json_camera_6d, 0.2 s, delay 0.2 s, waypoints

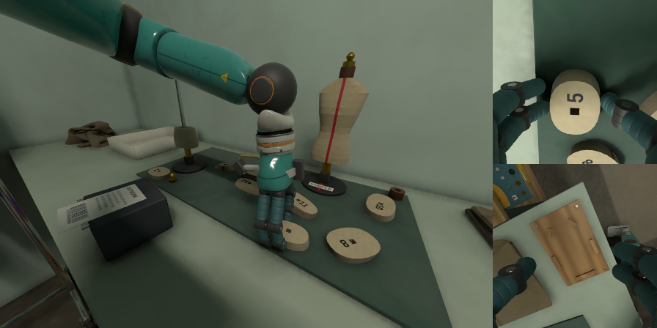R 448 67 -239, 0 92 40, -83 22 -51, 72, tips 0 -46 146, 12 44 146, -12 44 146. L 66 117 306, 13 95 30, 52 -32 79, 50, tips 0 33 145, 12 -35 146, -12 -32 147. Base. Head 52 24. Camera 1057, 0 -92 -40
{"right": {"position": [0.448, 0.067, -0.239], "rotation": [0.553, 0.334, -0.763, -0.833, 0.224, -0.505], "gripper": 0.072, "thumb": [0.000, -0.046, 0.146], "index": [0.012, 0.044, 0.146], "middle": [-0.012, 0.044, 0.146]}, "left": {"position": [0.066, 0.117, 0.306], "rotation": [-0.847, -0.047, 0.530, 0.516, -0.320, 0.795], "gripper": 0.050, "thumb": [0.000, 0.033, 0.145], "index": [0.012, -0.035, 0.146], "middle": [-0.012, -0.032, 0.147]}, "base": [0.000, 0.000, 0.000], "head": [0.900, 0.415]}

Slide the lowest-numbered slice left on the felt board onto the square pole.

{"right": {"position": [0.448, 0.067, -0.239], "rotation": [0.552, 0.335, -0.764, -0.834, 0.225, -0.504], "gripper": 0.073, "thumb": [0.000, -0.046, 0.146], "index": [0.012, 0.045, 0.147], "middle": [-0.012, 0.045, 0.147]}, "left": {"position": [0.067, 0.117, 0.307], "rotation": [-0.846, -0.047, 0.531, 0.515, -0.324, 0.793], "gripper": 0.045, "thumb": [0.000, 0.033, 0.145], "index": [0.012, -0.030, 0.146], "middle": [-0.012, -0.031, 0.146]}, "base": [0.000, 0.000, -0.001], "head": [0.900, 0.415]}
